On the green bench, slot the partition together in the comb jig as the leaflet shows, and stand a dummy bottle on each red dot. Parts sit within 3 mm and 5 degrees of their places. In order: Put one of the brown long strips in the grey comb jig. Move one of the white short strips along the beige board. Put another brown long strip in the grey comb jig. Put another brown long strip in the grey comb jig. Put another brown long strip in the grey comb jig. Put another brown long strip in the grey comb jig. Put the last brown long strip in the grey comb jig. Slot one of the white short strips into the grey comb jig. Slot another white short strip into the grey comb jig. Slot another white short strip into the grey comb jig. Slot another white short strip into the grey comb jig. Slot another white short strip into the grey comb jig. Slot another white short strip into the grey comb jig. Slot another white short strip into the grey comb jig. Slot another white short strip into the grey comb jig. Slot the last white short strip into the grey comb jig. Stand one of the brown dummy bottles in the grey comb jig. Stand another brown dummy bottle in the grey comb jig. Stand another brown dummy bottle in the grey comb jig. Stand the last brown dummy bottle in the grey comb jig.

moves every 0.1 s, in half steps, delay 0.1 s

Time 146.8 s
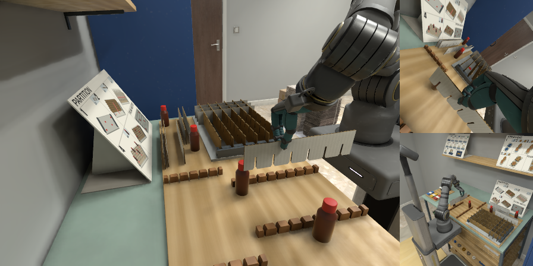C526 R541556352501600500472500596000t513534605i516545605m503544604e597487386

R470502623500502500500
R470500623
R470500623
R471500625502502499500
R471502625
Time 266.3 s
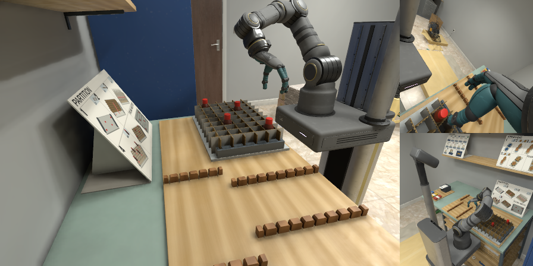C526 R558545422509600496546493411070t513498604i518581605m504581605e594494500

R505460506
hold
R500496500
hold
hold
hold
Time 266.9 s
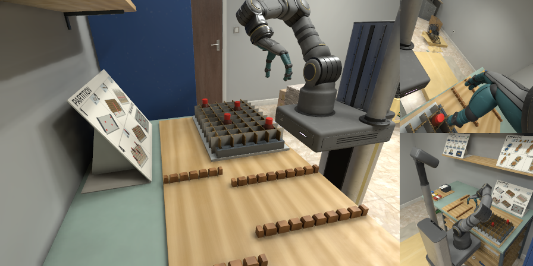C526 R560538423510599496546492411070t513498604i518581605m504581605e597493500

hold
R497500499
hold
hold
hold
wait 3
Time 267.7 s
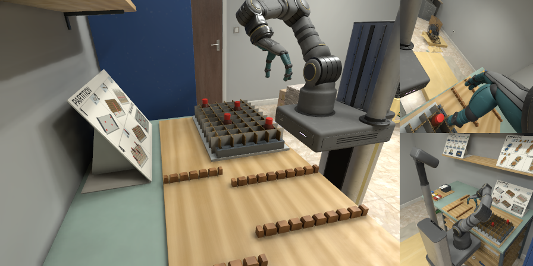C526 R560538423510599496546492411070t513498604i518581605m504581605e597493500

hold
hold
hold
hold
hold
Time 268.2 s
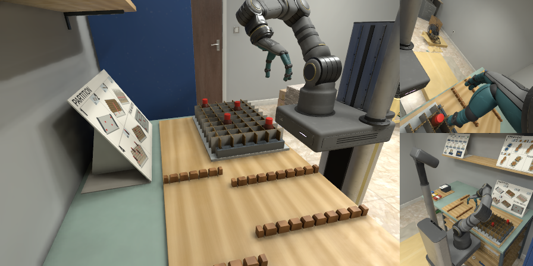C526 R560538423510599496546492411070t513498604i518581605m504581605e597493500

done
